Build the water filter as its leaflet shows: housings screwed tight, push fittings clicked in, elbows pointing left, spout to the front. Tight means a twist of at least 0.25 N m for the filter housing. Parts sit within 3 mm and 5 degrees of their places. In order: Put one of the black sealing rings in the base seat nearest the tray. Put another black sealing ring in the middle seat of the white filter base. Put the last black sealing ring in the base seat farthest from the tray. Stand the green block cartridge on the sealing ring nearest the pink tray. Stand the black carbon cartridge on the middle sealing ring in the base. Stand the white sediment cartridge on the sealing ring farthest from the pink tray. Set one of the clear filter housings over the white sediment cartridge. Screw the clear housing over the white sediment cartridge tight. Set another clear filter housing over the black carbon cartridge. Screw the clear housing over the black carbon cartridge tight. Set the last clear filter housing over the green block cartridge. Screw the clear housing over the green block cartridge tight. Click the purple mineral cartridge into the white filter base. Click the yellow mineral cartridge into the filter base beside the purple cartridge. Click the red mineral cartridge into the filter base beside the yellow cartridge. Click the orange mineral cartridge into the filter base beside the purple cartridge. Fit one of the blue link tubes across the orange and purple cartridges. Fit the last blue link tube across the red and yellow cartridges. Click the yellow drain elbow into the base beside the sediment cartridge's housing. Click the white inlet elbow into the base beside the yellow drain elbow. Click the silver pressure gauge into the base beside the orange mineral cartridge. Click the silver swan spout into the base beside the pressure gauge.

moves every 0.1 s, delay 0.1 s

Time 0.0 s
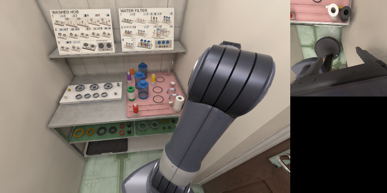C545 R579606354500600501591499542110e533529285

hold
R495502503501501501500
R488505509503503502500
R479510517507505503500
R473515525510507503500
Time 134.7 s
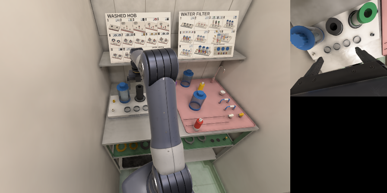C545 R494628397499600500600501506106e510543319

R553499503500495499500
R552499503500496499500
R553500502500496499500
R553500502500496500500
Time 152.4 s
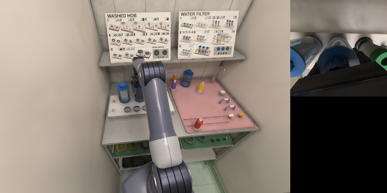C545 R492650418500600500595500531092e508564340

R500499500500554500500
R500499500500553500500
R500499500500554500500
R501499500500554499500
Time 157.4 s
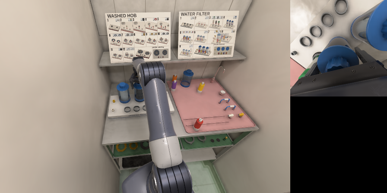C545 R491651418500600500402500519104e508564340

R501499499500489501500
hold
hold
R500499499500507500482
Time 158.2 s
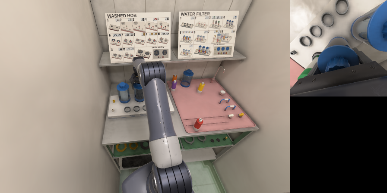C545 R491651418499600500406499535091e508564340

R500500499500554499500
R500500499500553500493
R500500499500553500500
R500500499500554500500
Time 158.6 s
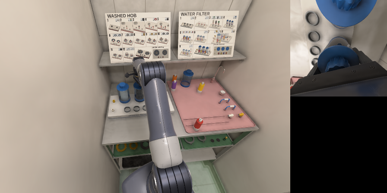C545 R492651418499600501471499596091e508564340

R500500500500555500500
R500500500500554500500
R500500500500553500500
R500500500500554500500
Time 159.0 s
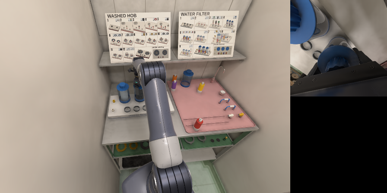C545 R492651418499600501542500591091e508564340

R500500500500553500500
R500500500499553500500
R500500500499554500500
R500500500500555500500
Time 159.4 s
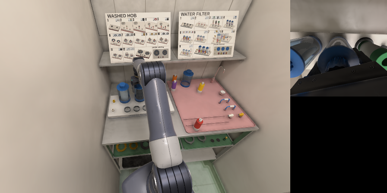C545 R492651418500600500598500522091e508564340

R500500501500554500500
R500500501500554500500
R501500501500554500500
R501500500500554500500
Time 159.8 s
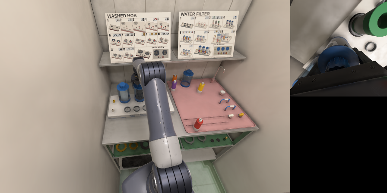C545 R491651418499600501587501451091e508564340

R501500500500553500500
R501500500500554500500
R501500500500554500500
R501500500500554500500
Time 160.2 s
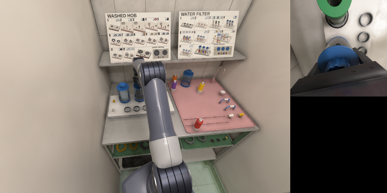C545 R491651418499600501514501401091e508564340

R501500500500553500500
R501500500500554500500
R501500500499554500500
R501500499499553500500
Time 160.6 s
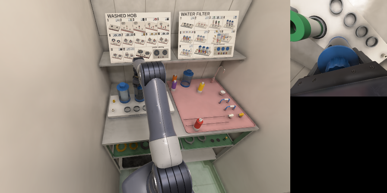C545 R491651418499600501445500416091e508564340

R501500499500549500500
R501500499500531500500
hold
hold
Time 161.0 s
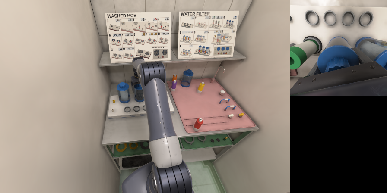C545 R491651418500600501408500460091e508564340

hold
R501499499500493500514
R501499499500484500513
R501499499500468500500
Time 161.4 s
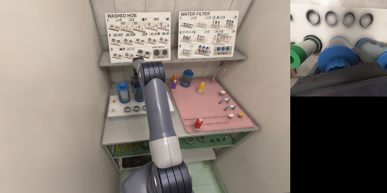C545 R492651418500600501412500453098e508564340

R500499499500454500500
R500499499500448500500
R500499499500447500500
R500499499500446500500
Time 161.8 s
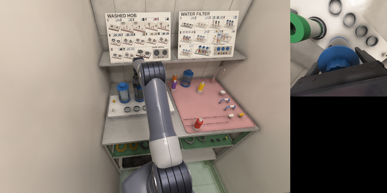C545 R492651418500600501462501408104e508564340

R500499499500446500500
R501499500500446500500
R501500500500447500500
R501500499500446500500
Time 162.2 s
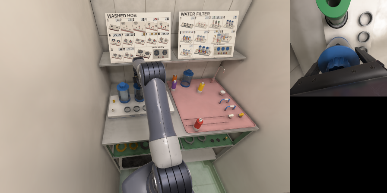C545 R492651418500600501550501414104e508564340

R500499499499446500500
R500499499499447500500
R500500499500447500500
R501499499500446501500
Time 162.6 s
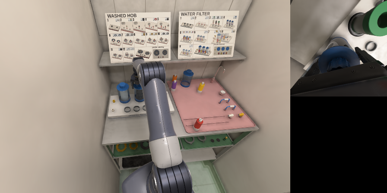C545 R491652418500600500595500468104e508564340

R501499499500446501500
R501499499500447500500
R500499499500447500500
R500499499500447500500
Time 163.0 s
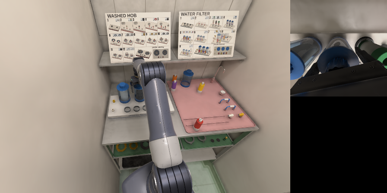C545 R491651418500600500583500556104e508564340

R501500499500446500500
R501499499500446500500
R500499499500446500500
R500499500500447500500
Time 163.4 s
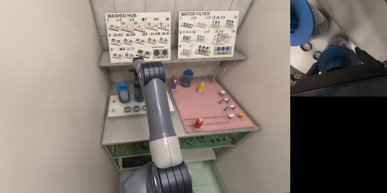C545 R492651418500600500525500597104e508564340

R500499500500446501500
R501499499500446501500
R501499499500446500500
R500499499501447500500
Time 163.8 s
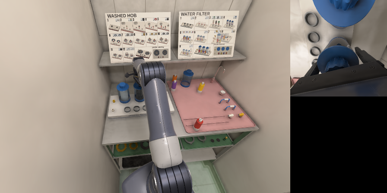C545 R492651418500600500446500584104e508564340

R500500499500447500500
R501499499500446500500
R501500499500449500500
R501499499500469501500
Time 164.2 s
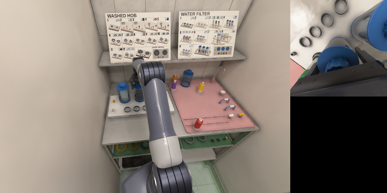C545 R492651418500600500401500510104e508564340

R500499499500489501500
hold
hold
R501499499500507500481
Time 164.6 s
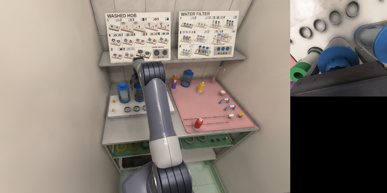C545 R491651418499600500400499500104e508564340

R501499500500516500500
R500499500500531499500
R500500499500544499500
R500500499500550500500
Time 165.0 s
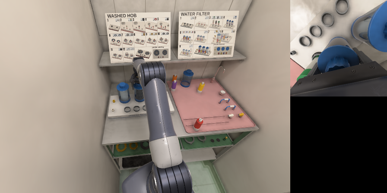C545 R491651418499600500410499543092e508564340

R500500499500551499492
R500500499500551499500
R500500499500551499500
R500500499500551499500
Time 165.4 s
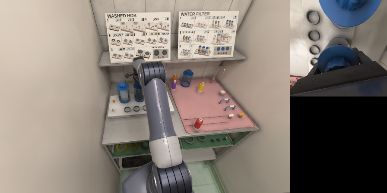C545 R492651418499600501467499594092e508564340

R500500500500551499500
R500500500500551499500
R500500500500552499500
R500500500500552500500
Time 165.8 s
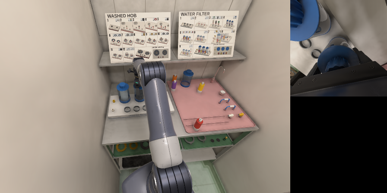C545 R492652418499600501543499590092e508564340

R500500500500551500500
R500500500500551500500
R500500500500551500500
R500500500499551500500
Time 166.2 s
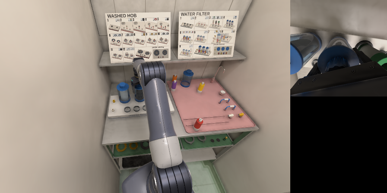C545 R492652418500600501590500543092e508564340

R500500500499552500500
R500500501500551500500
R500500501500551500500
R500500501500551500500
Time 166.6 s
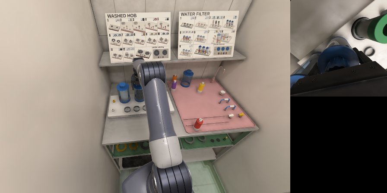C545 R491652418500600501594501467092e508564340

R501500500500551500500
R501500500500551500500
R501499500500551500500
R501499500500551500500
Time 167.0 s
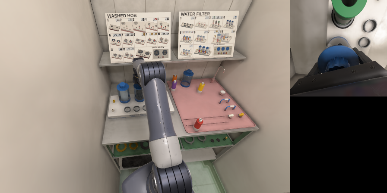C545 R491652418500600501543501410092e508564340

R501499500500549500500
R500499500500532500500
R499499500500514500500
hold
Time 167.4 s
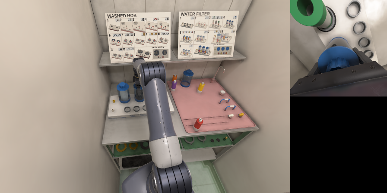C545 R492652418499600501492501400092e508564340

R500499500500503500494
R500499500500503500514
hold
hold
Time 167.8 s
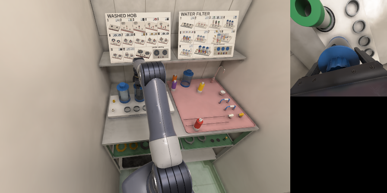C545 R491652418499600501489501401105e508564340

hold
R501499499500497500500
R501499499500483500500
R501499499500468500500
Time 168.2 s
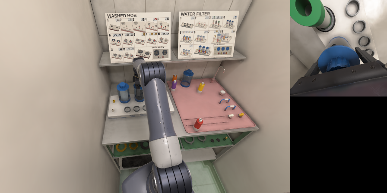C545 R492652418499600501500501400106e508564340

R500500499500460500500
R500500499500457500500
R500499499500456500500
R501499499500456500500
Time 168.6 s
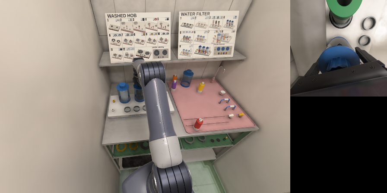C545 R491652418500600500553501415106e508564340

R501499499500457500500
R501499499500457500500
R500499499500457500500
R500499499500459500500
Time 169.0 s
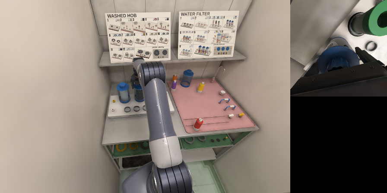C545 R492652418500600500596500473106e508564340

R500500499500475500500
R501500499500492500500
hold
hold
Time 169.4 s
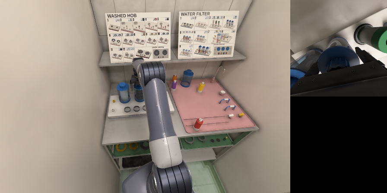C545 R492652418500600500600500496106e508564340

R500492495
R500485491
R500482488
R500483488
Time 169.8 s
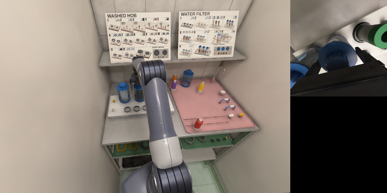C545 R491647415500600501600500495106e508560337

R500483488
R500483488
R500483488
R501482487
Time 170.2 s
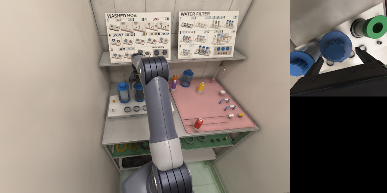C545 R491641411500600501600500495106e508556333

R503477486501499500500
R507473486504499500500
R517472492509499500500
R526474501513498500500
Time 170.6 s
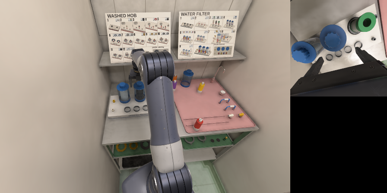C545 R493631405500600505600500497106e510548325

R527480511513497500500
R523487516512498500500
R517494514509499500500
R511496509506499500500
